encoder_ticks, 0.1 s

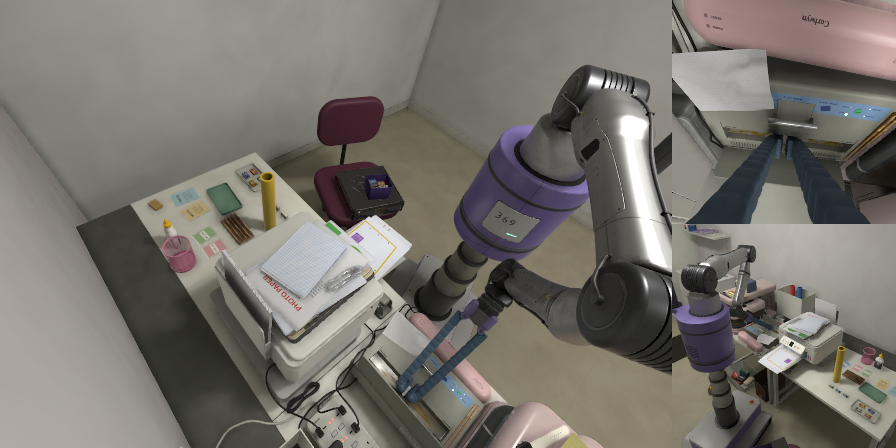R joints -11 86 138 20 -90 18, 630 -29 91, 73 -21 -65, 28 96 0, 6. Torso joints 370. Camera 981 -190 1069, -58 -25 -78, -52 84 12
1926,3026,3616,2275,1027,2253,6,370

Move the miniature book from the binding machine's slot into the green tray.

1927,3021,3622,2274,1026,2252,6,370
